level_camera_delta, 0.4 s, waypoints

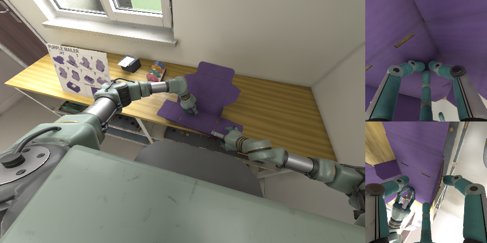R 204 595 271, -26 76 60, -72 26 -64, 74, tips 0 -45 146, 39 23 147, -38 22 147. L 71 642 455, 38 93 -3, 40 -13 91, 11, tips 0 14 147, 10 -6 144, -12 -7 147. Base. Head 15 59. Camera 659, 0 86 51, 100 0 0

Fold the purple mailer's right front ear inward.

R501495561490479495501t500500500i500500500m500500500 L496515498499500501526t500500500i535484509m500500500 B500500500 E499500
